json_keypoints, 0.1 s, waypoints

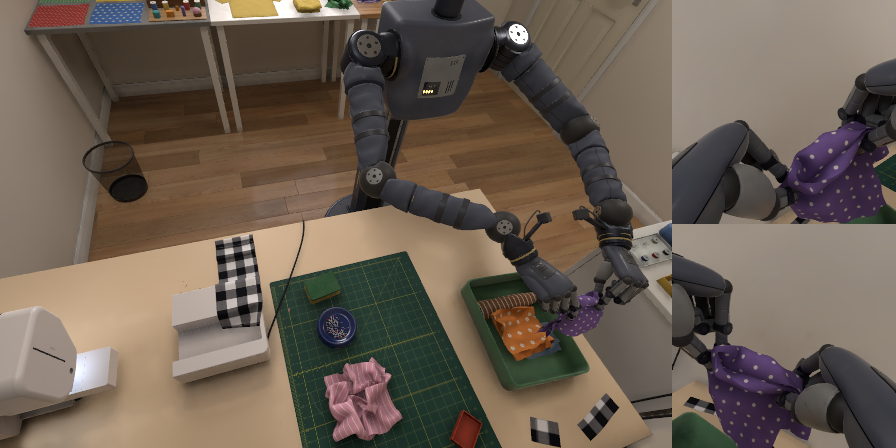R 764 35 1003, 52 30 -80, 82 9 56, 0, tips 17 58 120, 15 72 125, 6 45 63, -10 43 56, -22 42 51. L 781 131 1011, 46 -43 -78, -81 16 -57, 0, tips 13 -37 125, 17 -51 125, 6 -45 62, -10 -43 56, -22 -42 51. Base. Camera 874 -573 1677, -54 23 -81, 28 96 8
{"right": {"points": [702.1, -1.4, 1099.1, 755.8, 33.8, 997.2, 772.2, 35.5, 1008.5], "thumb": [16.9, 58.1, 120.4], "index": [15.4, 72.2, 125.3], "middle": [6.2, 45.2, 62.9], "ring": [-10.0, 43.1, 55.8], "little": [-21.8, 41.7, 51.1]}, "left": {"points": [725.6, 182.0, 1104.7, 772.6, 132.4, 1005.6, 788.7, 129.1, 1017.0], "thumb": [12.8, -36.9, 125.1], "index": [17.1, -50.5, 125.3], "middle": [6.3, -45.2, 62.4], "ring": [-9.7, -42.9, 55.9], "little": [-21.7, -41.6, 51.2]}, "base": [0.0, 0.0, 0.000]}

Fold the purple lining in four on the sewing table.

{"right": {"points": [718.2, -1.0, 1095.7, 775.6, 34.6, 996.1, 791.6, 36.2, 1007.9], "thumb": [17.2, 65.7, 116.8], "index": [17.7, 56.5, 121.1], "middle": [6.3, 44.9, 62.6], "ring": [-10.1, 43.4, 55.5], "little": [-21.1, 40.7, 52.2]}, "left": {"points": [740.1, 180.8, 1102.6, 792.3, 134.0, 1004.7, 807.9, 130.7, 1016.7], "thumb": [16.5, -51.6, 121.2], "index": [18.9, -39.1, 120.7], "middle": [6.3, -44.9, 62.6], "ring": [-9.8, -42.5, 56.0], "little": [-20.6, -39.8, 52.8]}, "base": [-0.1, 0.0, 0.001]}
